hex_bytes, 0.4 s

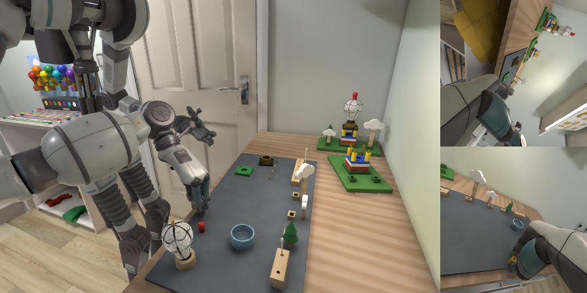R -87 382 494, 3 100 -4, 59 -5 -81, 0, tips 22 43 153, 24 73 155, 8 54 87. L -97 269 869, 10 -62 -77, -60 -66 45, 119, tips 21 14 152, 30 -130 154, 6 -130 154. Base. Camera 415, -3 40 92, 100 7 0

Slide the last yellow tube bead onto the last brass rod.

816818734800800800FFF8008008008037F27FB8018037C1800800800800800800000800800800800800800800800800800800800
